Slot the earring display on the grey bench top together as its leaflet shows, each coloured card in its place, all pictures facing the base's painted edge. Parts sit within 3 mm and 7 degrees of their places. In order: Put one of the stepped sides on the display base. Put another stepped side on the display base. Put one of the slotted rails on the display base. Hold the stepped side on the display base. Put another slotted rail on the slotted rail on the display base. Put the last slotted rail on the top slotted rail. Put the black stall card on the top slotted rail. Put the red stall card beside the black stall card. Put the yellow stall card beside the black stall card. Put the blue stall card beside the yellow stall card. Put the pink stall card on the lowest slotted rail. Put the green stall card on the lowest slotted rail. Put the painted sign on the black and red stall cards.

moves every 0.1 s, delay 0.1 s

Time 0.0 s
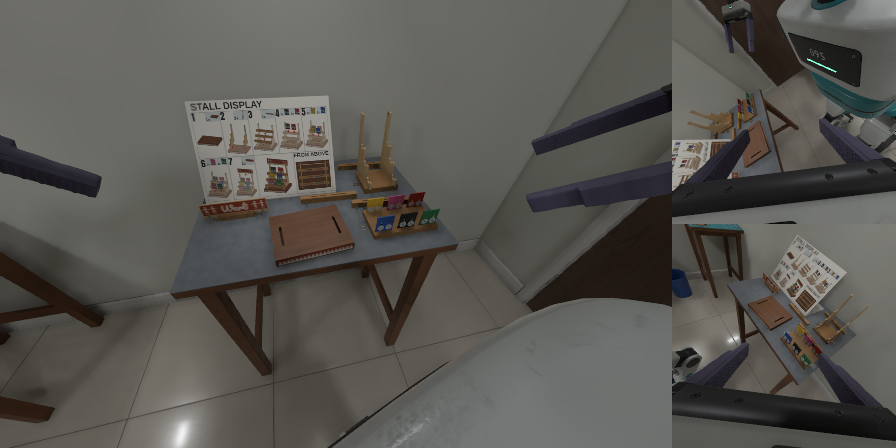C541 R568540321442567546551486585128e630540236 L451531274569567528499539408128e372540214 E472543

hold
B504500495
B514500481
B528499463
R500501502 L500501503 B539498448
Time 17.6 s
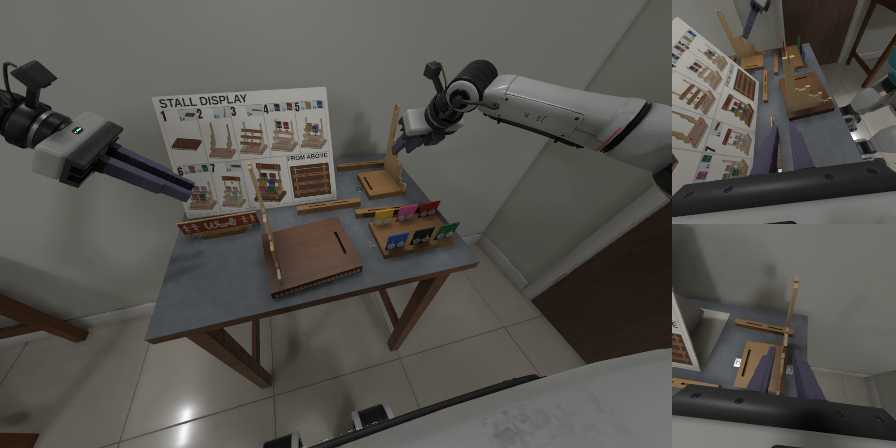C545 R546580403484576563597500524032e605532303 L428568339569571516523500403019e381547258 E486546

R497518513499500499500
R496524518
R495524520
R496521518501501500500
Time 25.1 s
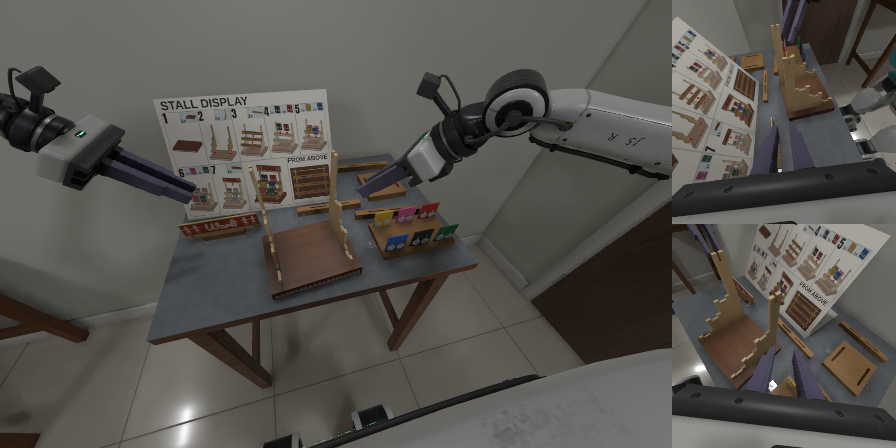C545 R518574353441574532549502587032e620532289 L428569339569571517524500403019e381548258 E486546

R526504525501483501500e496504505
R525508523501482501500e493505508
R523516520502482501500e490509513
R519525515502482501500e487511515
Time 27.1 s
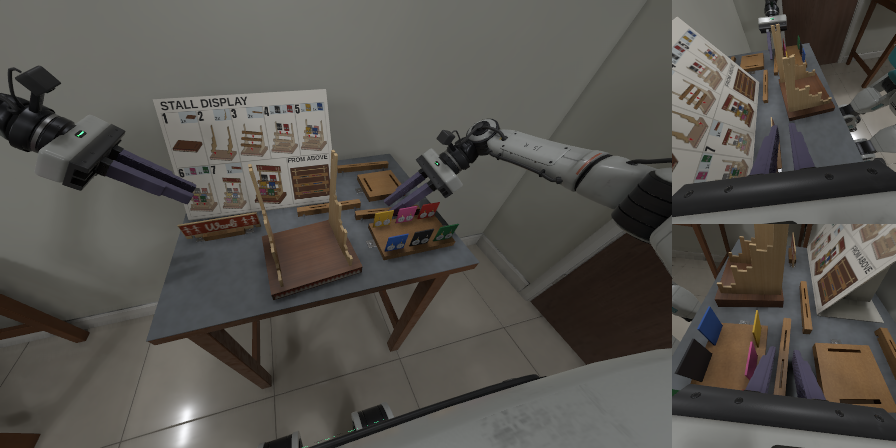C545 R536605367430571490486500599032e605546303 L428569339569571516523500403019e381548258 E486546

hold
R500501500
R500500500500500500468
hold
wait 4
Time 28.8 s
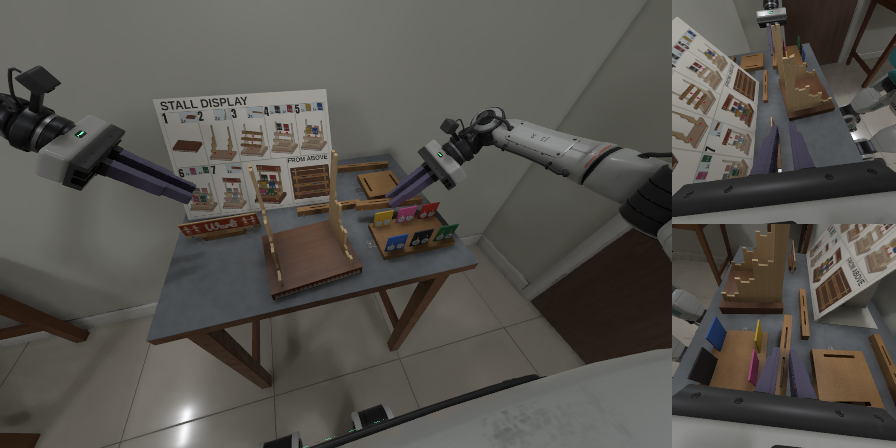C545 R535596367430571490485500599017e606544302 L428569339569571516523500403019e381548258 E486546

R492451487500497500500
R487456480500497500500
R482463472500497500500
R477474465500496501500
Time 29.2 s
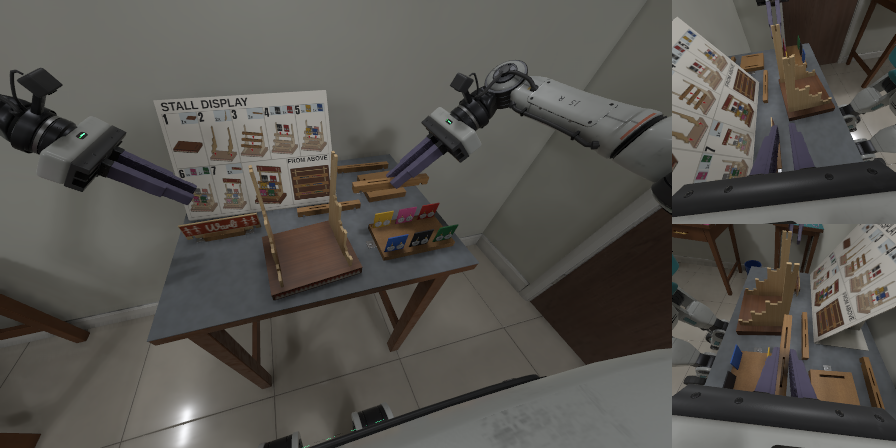C545 R531576360431571487481500598017e608536301 L428570339569571516523500403019e381548258 E486546

R474485460499496501500
R471494458499497501500
R469500458500497500500
R467505460499497500500
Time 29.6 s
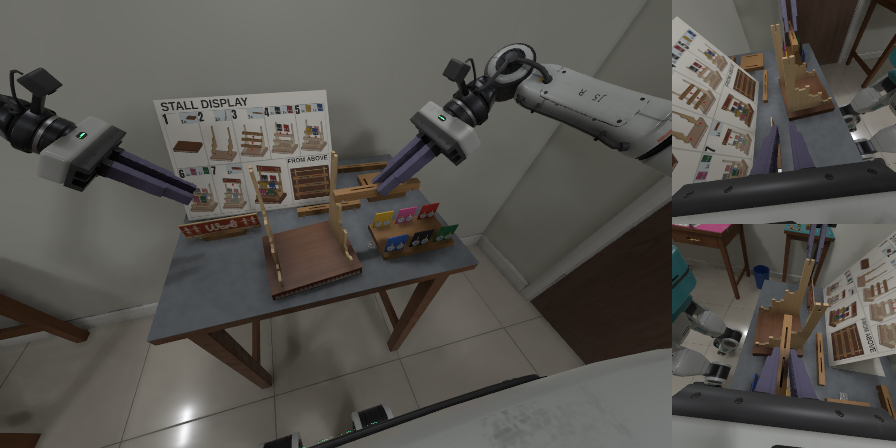C545 R519570342432571484476500597017e613534297 L428570339569571516523500403019e381548258 E486546

R465509463499497501500e497499502
R462514468500497501500
R461518473500497500500
R461524477500496500500
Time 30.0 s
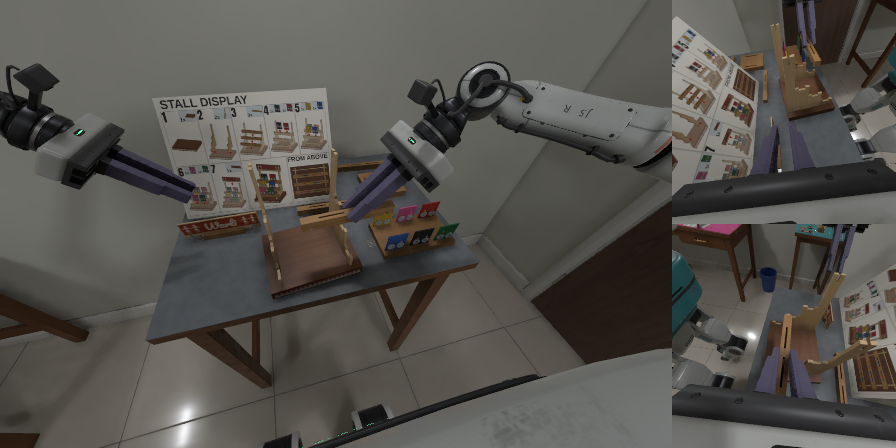C545 R503574327433571481472500596017e612533298 L428569339568571516523500403019e381548258 E486546

R464529481500497501500
R473531486500498501500
R483531491500498500500
R492525496
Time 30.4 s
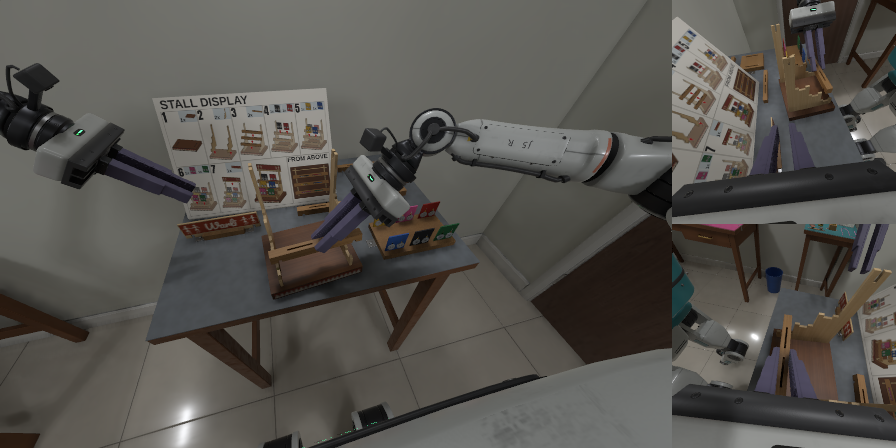C545 R489587319434571477468500595017e604537304 L428569339568571516523500403019e381548258 E486546

R498517499
R500508500
hold
hold
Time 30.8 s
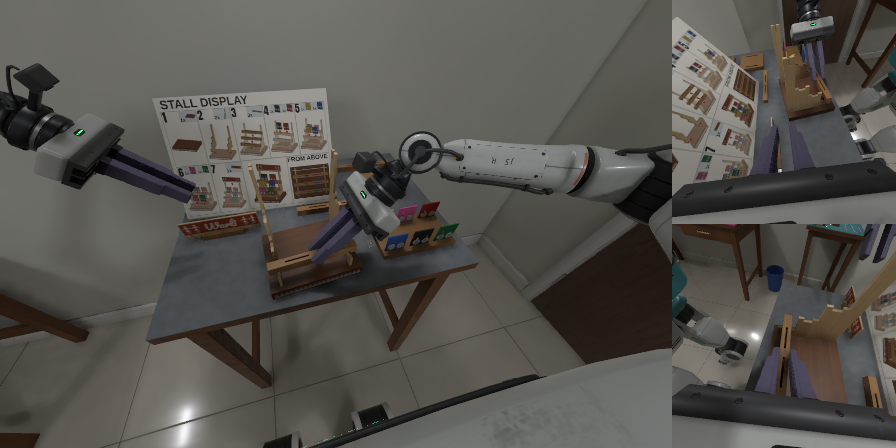C545 R488593319434571477467500594017e602540305 L428569339569571516523500403019e381548258 E486546

R501502500
R501503500
R501504500
R501505501
R500506501
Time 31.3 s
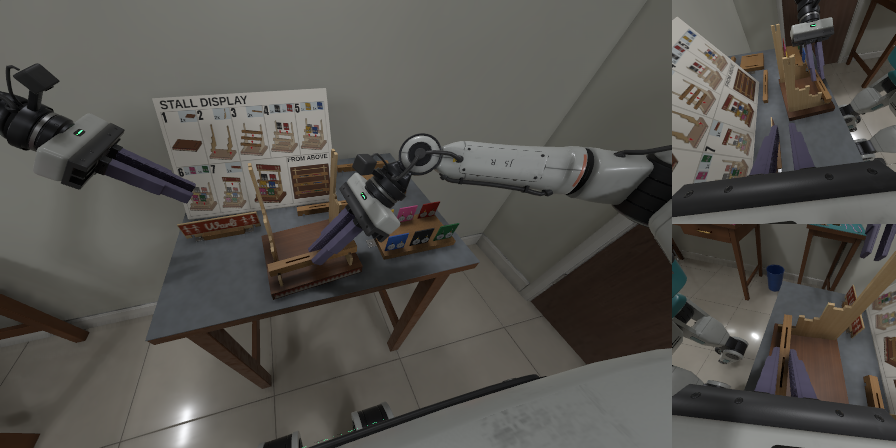C545 R488594319434571477467500594017e602541305 L428569339569571516523500403019e381548258 E486546

R500505500
R500504500
R500504500
hold
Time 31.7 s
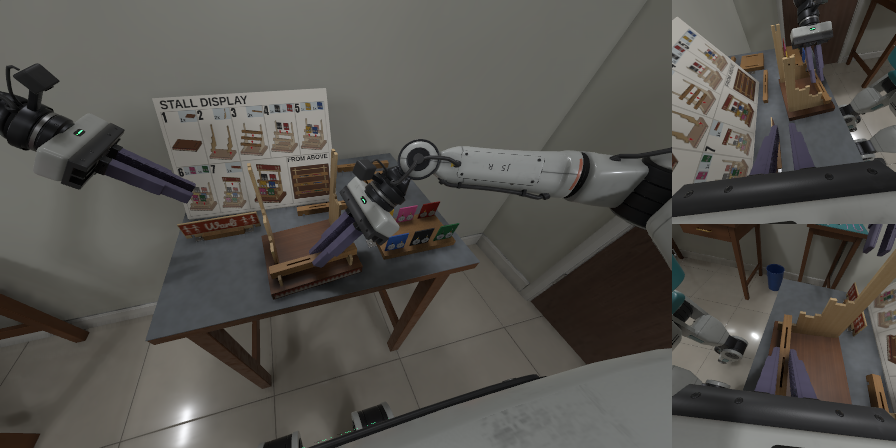C545 R488596319433571477467500594017e602542305 L428569339569571516523500403019e381548258 E486546

hold
R500501500500500499500
R500501500
hold
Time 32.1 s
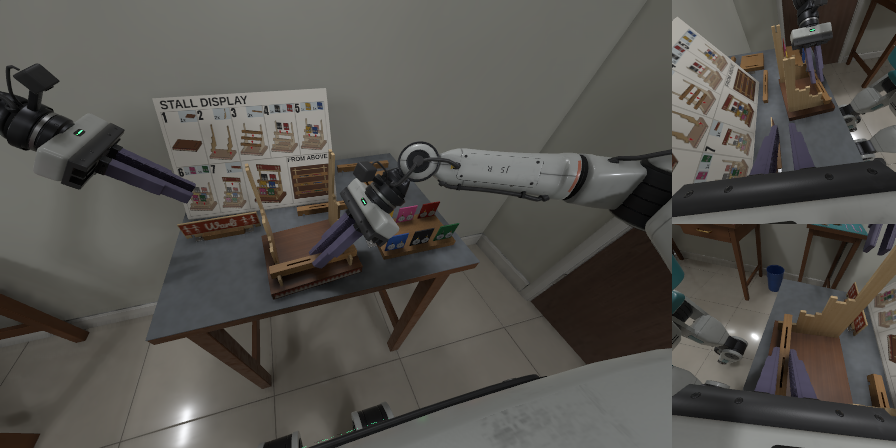C545 R488597319433571477467500594017e602542305 L428569339569571516523500403019e381548258 E486546

R500502500
R500503501
R500504501500500499510
R500504501500500499508
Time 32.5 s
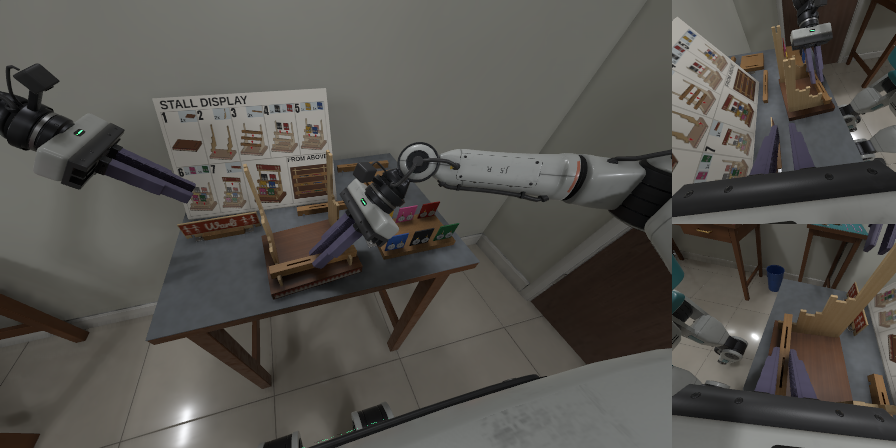C545 R488597319433571476467500594017e602542305 L428569339568571517523500403019e381548258 E486546

hold
hold
hold
hold
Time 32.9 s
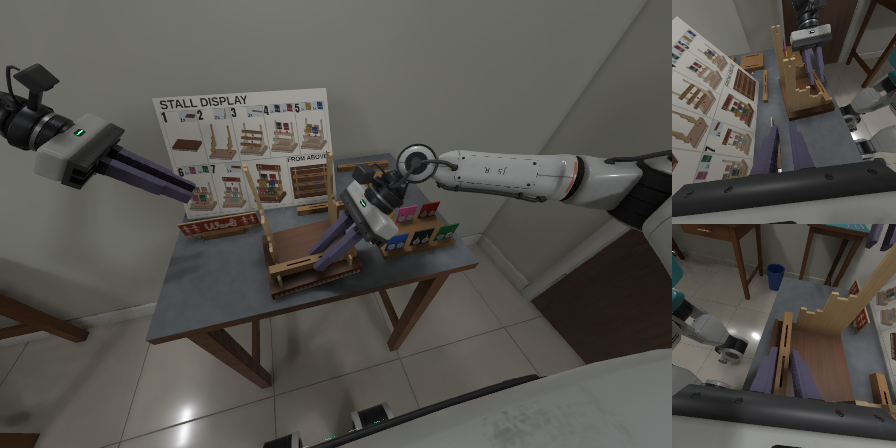C545 R488598319434571476467501594025e602543305 L428569339569571516523500403019e381548258 E486546

hold
hold
R500491500e501492500
R500481500
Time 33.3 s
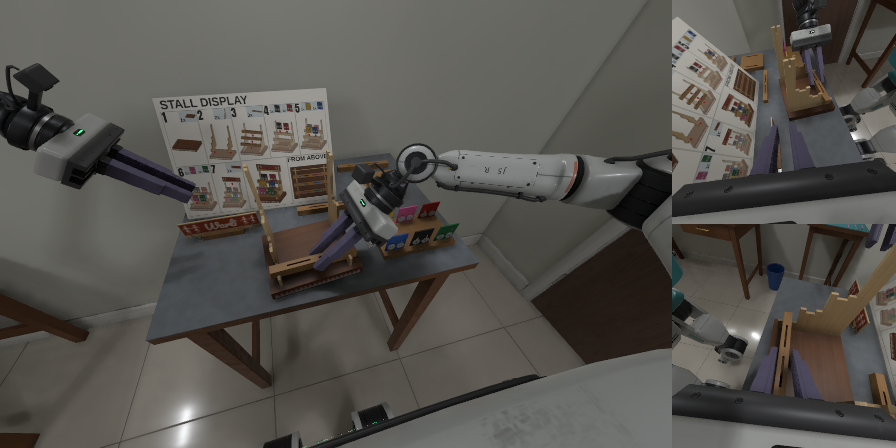C545 R488598319434571476467501594025e602543305 L428569339569571516523500403019e381548258 E486546

R500471502
R499462504500501500507
R498455510
R496453515500501500500
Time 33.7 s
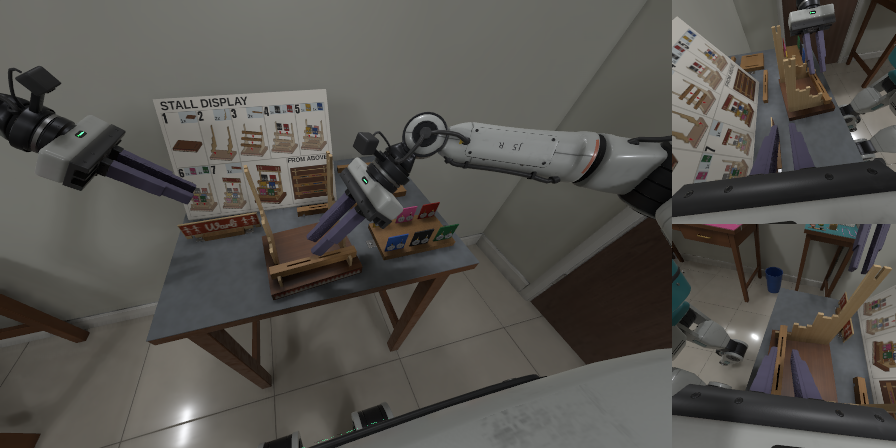C545 R488584320434571477468500595025e602537306 L428569339569571516523500403019e381548258 E486546

R495455523
R494458528500501501500
R493461533500502501500e479481510
R492465537500502500500
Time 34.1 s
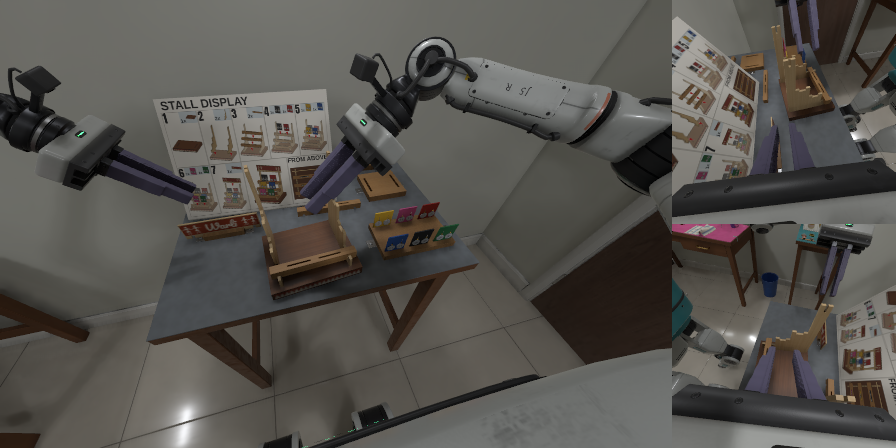C545 R486565331433571478470500595032e597531309 L428569339568571516523500403019e381548258 E486546

R492469540500502500500
R494474543500502500500
R498481545
R503492545501502500500
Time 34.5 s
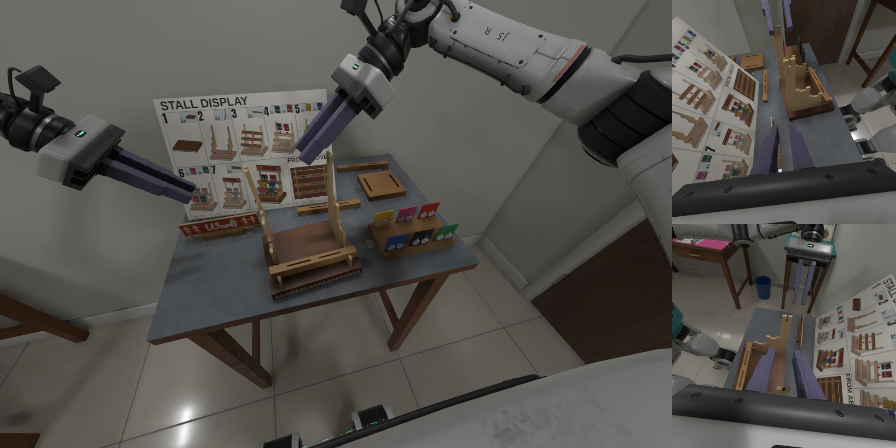C545 R483552349433571479472501596032e584524313 L428569339568571517524500403019e381548258 E486546

R510508540501503500500
R516523534
R519536527501502500500
R519544520501502500500
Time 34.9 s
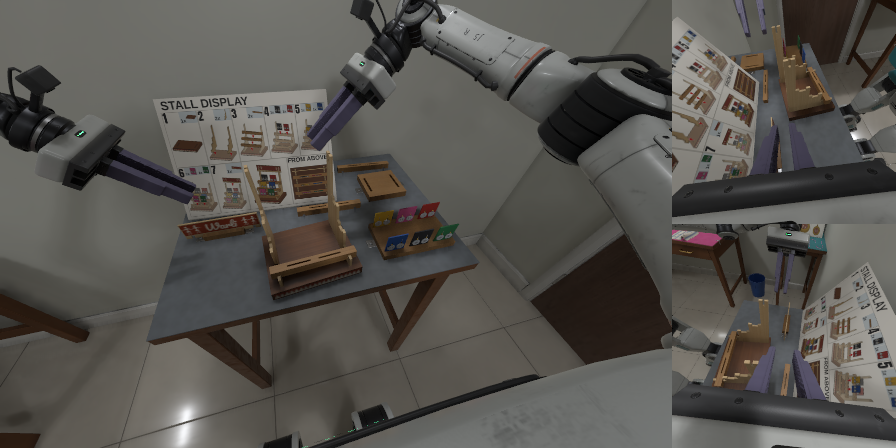C545 R488557365432571481474501597032e574525316 L428569339568571517524500403019e381548258 E486546

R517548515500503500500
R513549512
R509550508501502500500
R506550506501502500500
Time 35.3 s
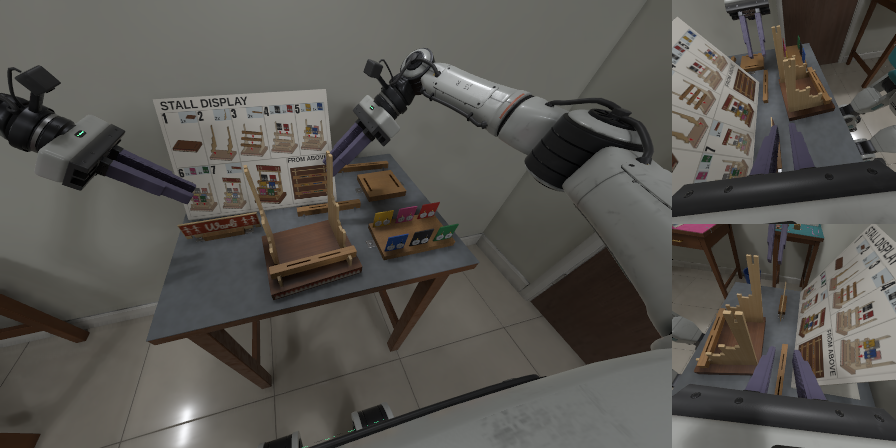C545 R495578371431571483477500597032e576535317 L428569339568571517524500403019e381548258 E486546

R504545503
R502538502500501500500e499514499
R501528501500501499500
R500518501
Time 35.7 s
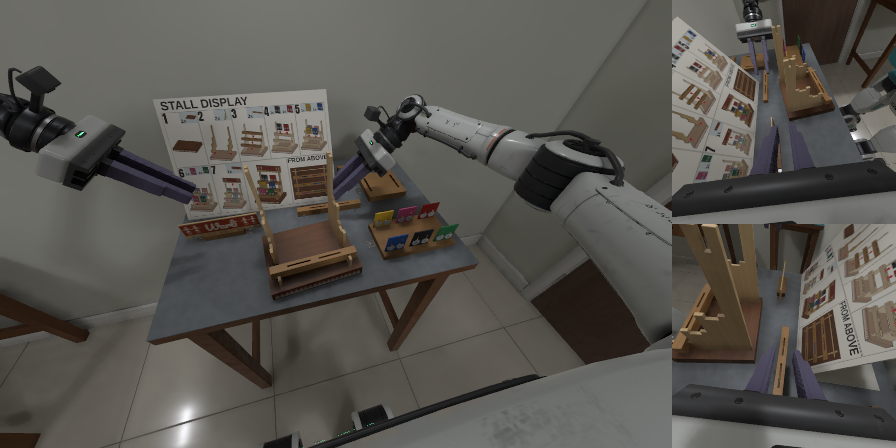C545 R496597372431571485478500598032e577545316 L428569339569571516523500403019e381548258 E486546

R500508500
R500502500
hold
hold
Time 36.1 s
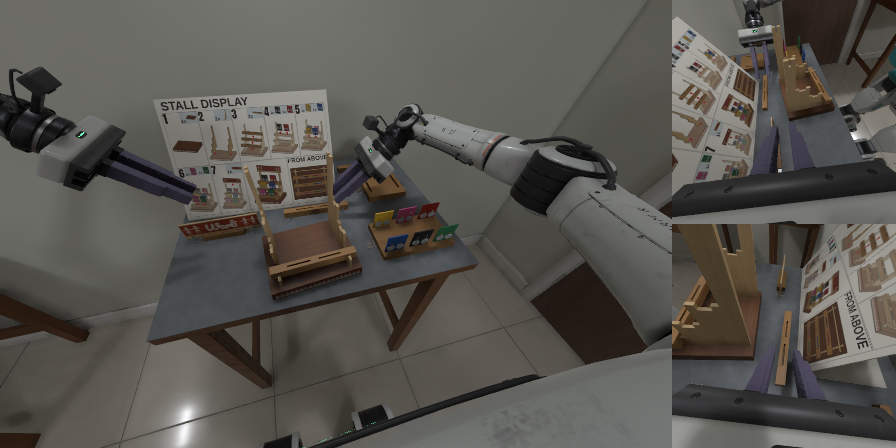C545 R496600373431571485479500598032e576546316 L428570339569571516523500403019e381548258 E486546

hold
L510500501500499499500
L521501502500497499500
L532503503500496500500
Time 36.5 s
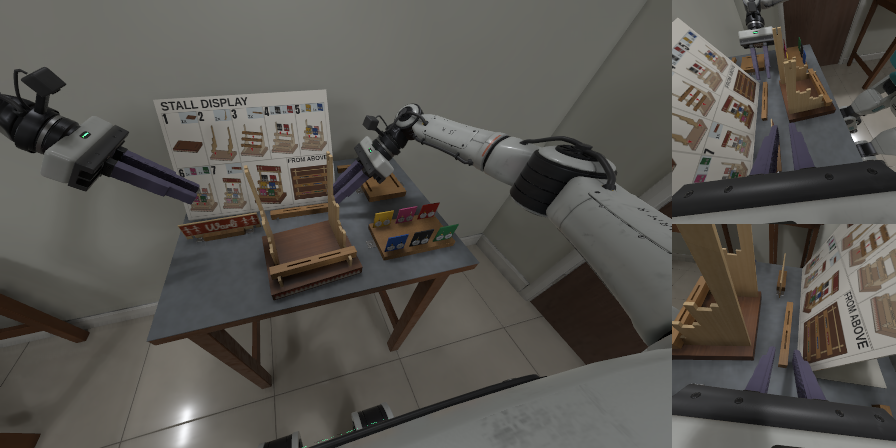C545 R496600373431571485479500598032e576546316 L431570340569570517525500403019e381549258 E486546

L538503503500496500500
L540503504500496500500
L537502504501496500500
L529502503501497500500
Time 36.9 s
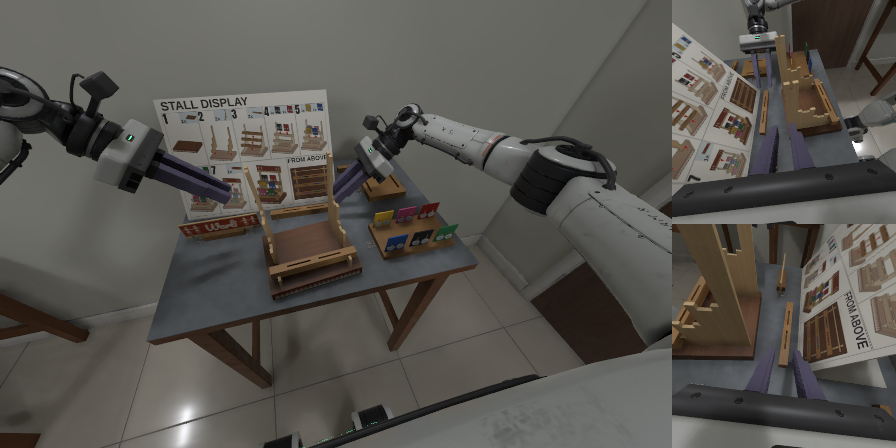C545 R496600373431571485479500598032e576546316 L447571341567571522531500405019e382551259 E486546

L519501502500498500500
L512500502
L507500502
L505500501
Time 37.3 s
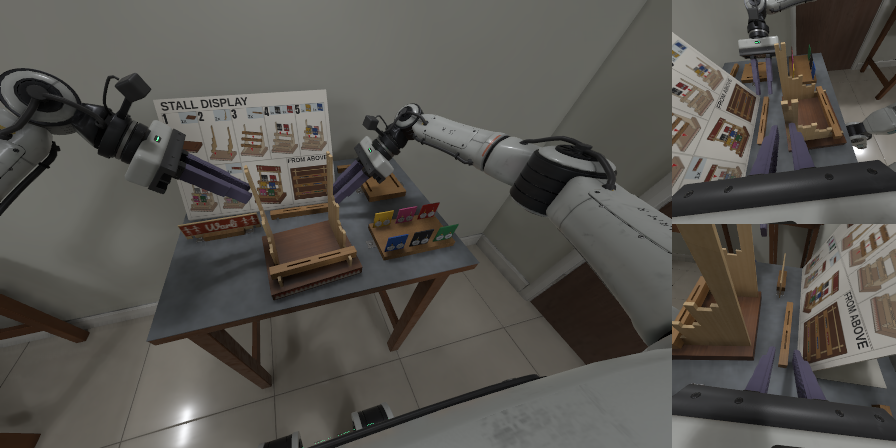C545 R496600373431571485479500598032e576546316 L455571342567571523533500406019e384552261 E486546

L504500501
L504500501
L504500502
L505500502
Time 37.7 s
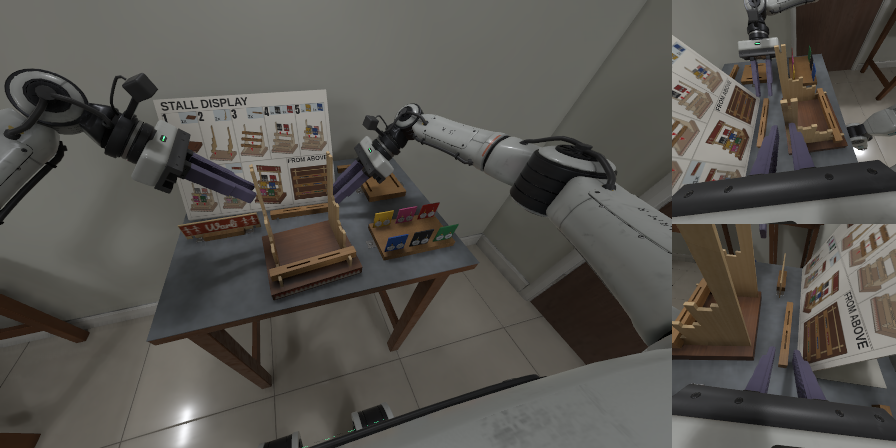C545 R496600373431571485479500598032e576546316 L457571343567571524533500406019e385552262 E486546

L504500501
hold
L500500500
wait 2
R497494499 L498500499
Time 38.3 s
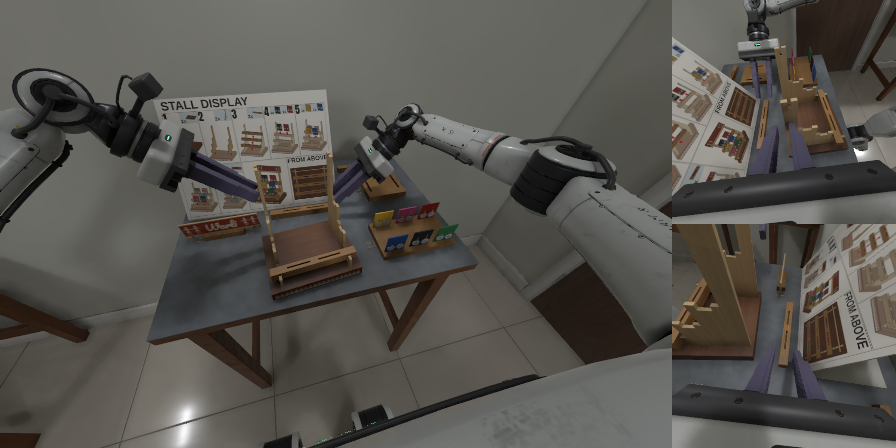C545 R496600373431571485479500598032e576546316 L458571343567571524533500406019e386552263 E486546

R491488498 L496500499
R478488496 L494500498
R466494494500501501492 L494500498
R464501494 L495500498
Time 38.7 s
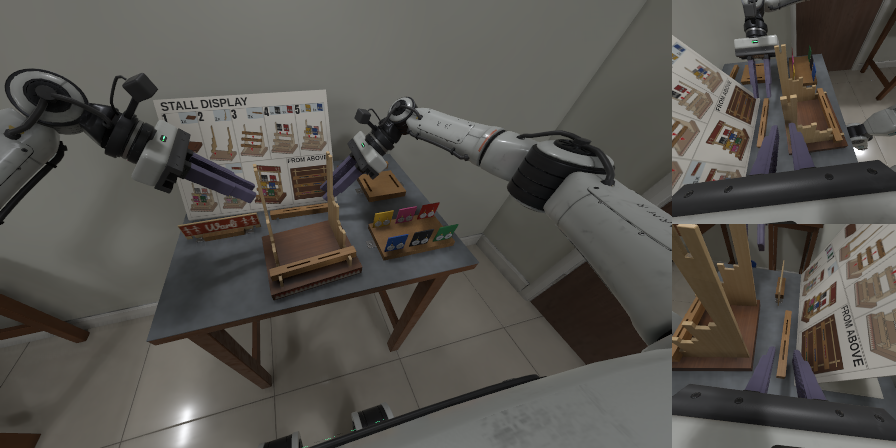C545 R489596371431571485479500598032e575544317 L456571342567571524533500406019e385552262 E486546

R470506495 L496500498
R481509497 L497500499
R491510499
R498507500
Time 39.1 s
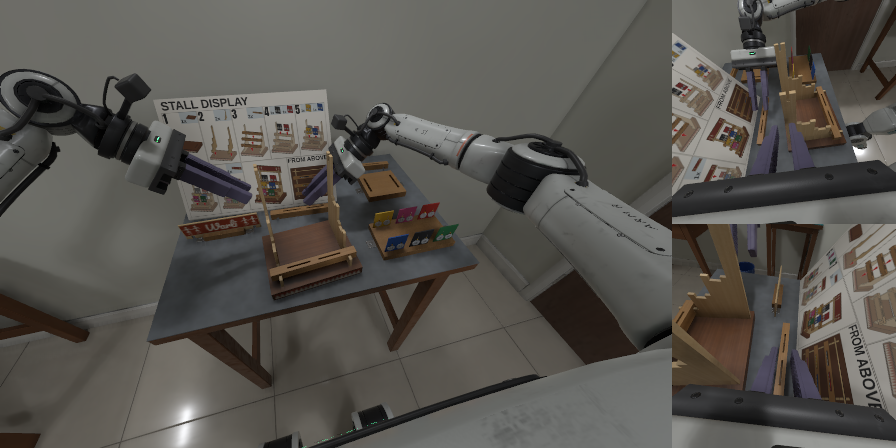C545 R478598369431571485479500598024e568545318 L454571342567571523533500406019e384552261 E486546

hold
hold
hold
R500500500 L501500497500499500520
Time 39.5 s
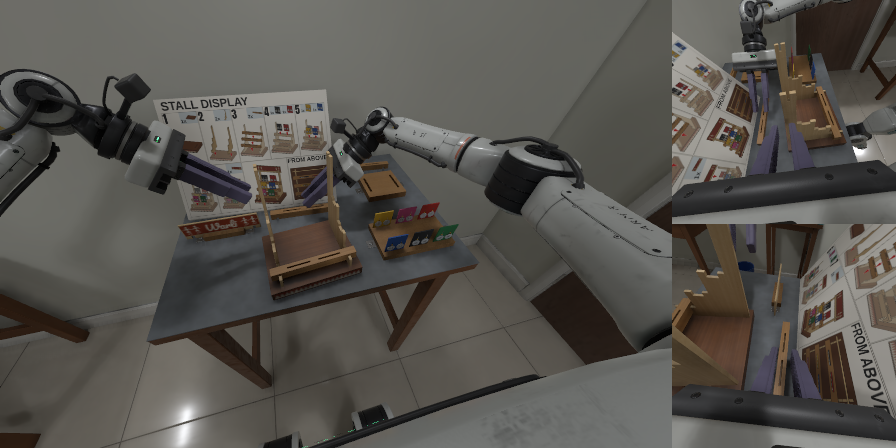C545 R478600369430570486480500598024e567546317 L454571342567571523533500406019e384552261 E486546

L502500495
L503500494
L504501494
L507500496
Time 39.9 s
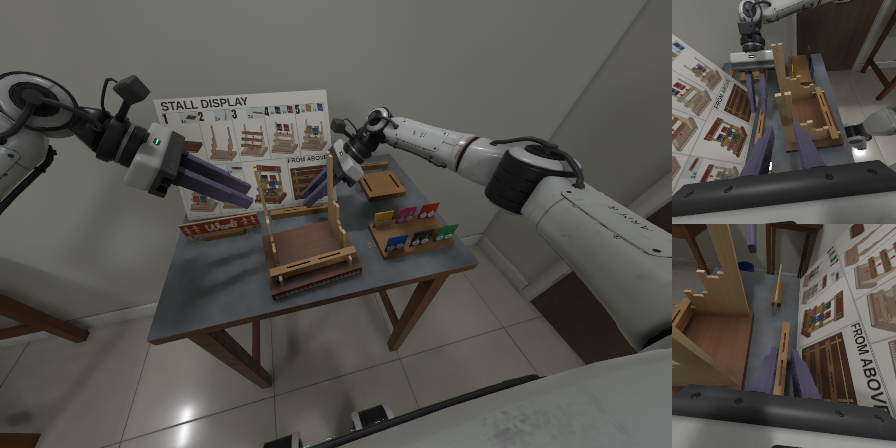C545 R478600369430570486480500598024e567546317 L455571340566571524534500406040e383553260 E486546

L510500499
L514500502
L515500505
L513500505
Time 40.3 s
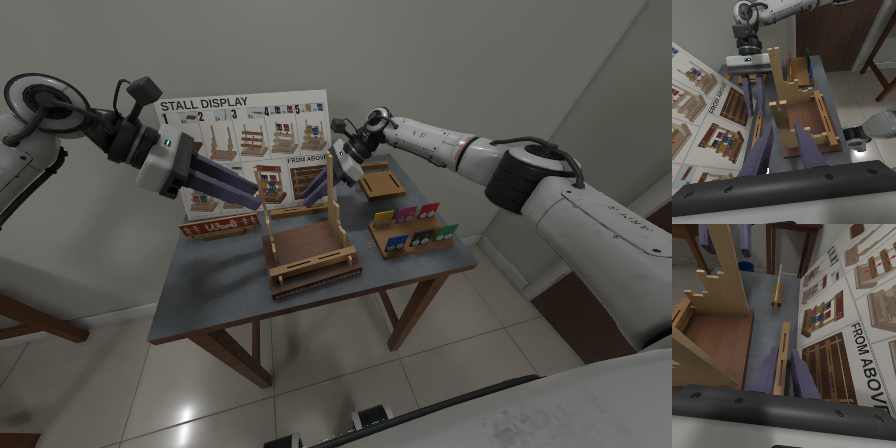C545 R478600369430570486480500598024e567546317 L461571340566571524534500406039e385553262 E486546

L510500504
L506500502
hold
hold
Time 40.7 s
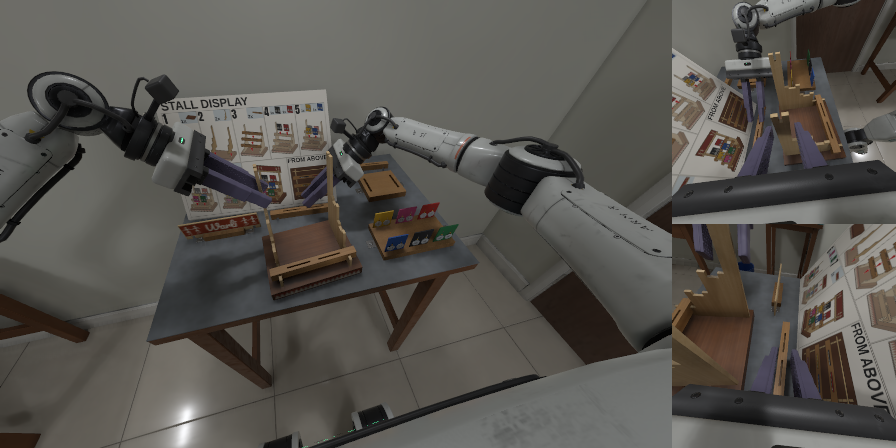C545 R478600369430570486480500598024e567546317 L464571341566571524534500406039e387553264 E486546

L500500500500500499482
hold
L499500500500500500500
hold
hold
